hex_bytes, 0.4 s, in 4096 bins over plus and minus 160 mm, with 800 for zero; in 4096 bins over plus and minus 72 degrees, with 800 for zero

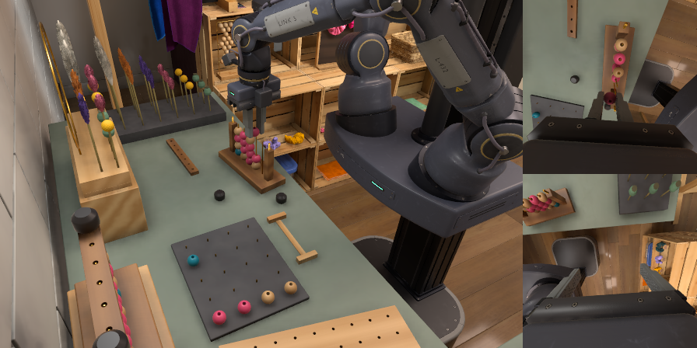R 20 361 1106, 0 100 0, -44 0 90, 110. L -13 467 794, 0 100 0, 81 0 59, 21. Base. Camera 612, 0 60 80, 100 -1 0

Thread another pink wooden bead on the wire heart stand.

80080080080080080000088088B7FF800800800DE4800800800
